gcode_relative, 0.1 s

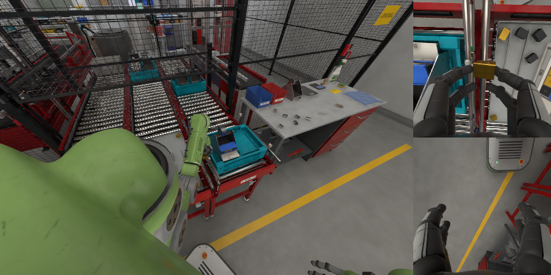R 355 -292 203, 0 0 -100, 0 100 0, 126, tips 18 -74 147, 18 74 147, -18 74 147, -18 -74 147. L 455 426 203, 3 -2 -100, -91 42 -3, 31, tips 18 23 146, 18 -24 146, -18 -18 145, -18 16 145. Base. Head 43 46. Camera 91 56 880, 51 48 -72, 68 -73 0

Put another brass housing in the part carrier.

T2 G91 G1 X12.9 Y-5.4 Z7.4 A-0.1 B-0.4 C-7.1 S16.4
